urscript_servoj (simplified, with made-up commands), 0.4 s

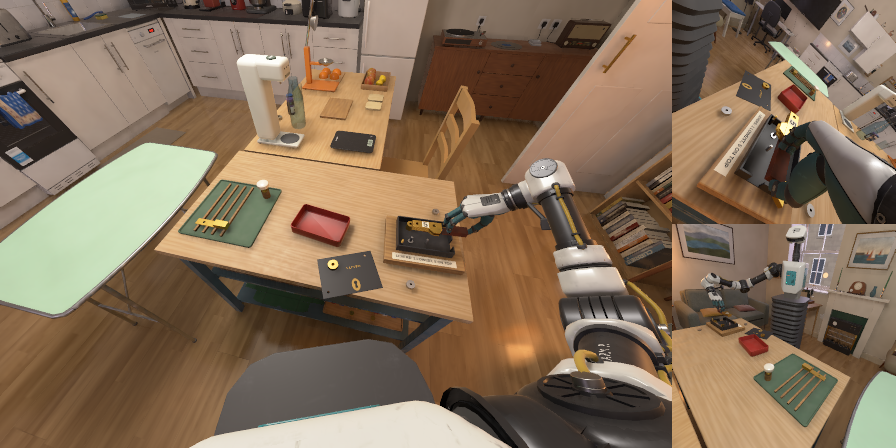R joints 24 54 80 94 -95 -73, 443 -442 887, 4 12 -99, 30 95 12, 44, tips 15 19 124, 24 78 126, 6 78 126, -10 42 56, -22 42 51. Torso joints 331. Base. Head -8 49. Camera 91 -17 1425, 61 -8 -78, -13 -99 0
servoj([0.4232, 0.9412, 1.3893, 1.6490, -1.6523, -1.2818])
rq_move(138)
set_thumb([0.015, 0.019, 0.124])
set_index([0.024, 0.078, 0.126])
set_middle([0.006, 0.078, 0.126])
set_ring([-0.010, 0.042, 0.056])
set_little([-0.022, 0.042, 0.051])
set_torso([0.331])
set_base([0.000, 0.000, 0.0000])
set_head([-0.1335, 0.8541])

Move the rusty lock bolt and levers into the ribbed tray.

servoj([0.4238, 0.9458, 1.3849, 1.6636, -1.6511, -1.2850])
rq_move(178)
set_thumb([0.018, 0.056, 0.112])
set_index([0.022, 0.057, 0.121])
set_middle([0.005, 0.058, 0.120])
set_ring([-0.011, 0.042, 0.057])
set_little([-0.021, 0.041, 0.051])
set_base([0.001, 0.004, 0.0097])
